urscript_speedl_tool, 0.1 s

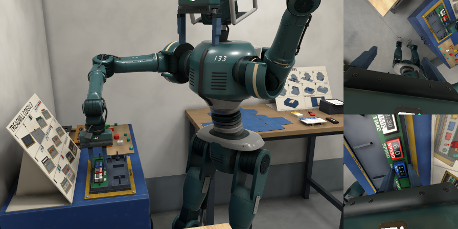R -273 529 1128, 1 100 0, -98 1 -19, 33. L 73 87 974, 0 100 0, -72 0 70, 110. Base. Camera 1472, -1 30 96, 100 2 0

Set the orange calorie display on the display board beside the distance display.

speedl(in_tool([-0.024, -0.004, -0.111, 0.00, 0.00, 0.00]), a=5) # right
rq_move(178) # right
speedl(in_tool([0.000, 0.000, 0.000, 0.00, 0.00, 0.00]), a=5) # left
rq_move(0) # left
set_base([0.000, 0.000, 0.00])
